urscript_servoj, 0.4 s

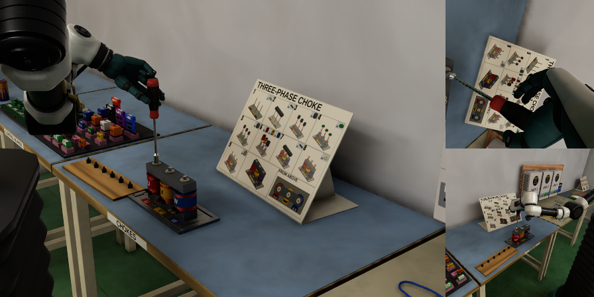R joints 48 -5 52 -58 -92 -1, 566 -345 271, -51 -67 -54, 85 -46 -23, 50, tips 15 14 124, 24 79 126, 6 79 125, -10 41 66, -22 39 60. Torso joints 447. Base. Camera -828 -347 663, 93 -11 -35, -13 -99 -1
servoj([0.8414, -0.0813, 0.9043, -1.0165, -1.6044, -0.0152])
rq_move(123)
set_thumb([0.015, 0.014, 0.124])
set_index([0.024, 0.079, 0.126])
set_middle([0.006, 0.079, 0.125])
set_ring([-0.010, 0.041, 0.066])
set_little([-0.022, 0.039, 0.060])
set_torso([0.447])
set_base([0.000, 0.000, 0.0000])

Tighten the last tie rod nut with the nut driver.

servoj([0.8428, -0.0835, 0.8957, -1.0279, -1.6029, -0.0589])
rq_move(129)
set_thumb([0.015, 0.016, 0.124])
set_index([0.024, 0.077, 0.126])
set_middle([0.006, 0.077, 0.125])
set_little([-0.021, 0.039, 0.059])
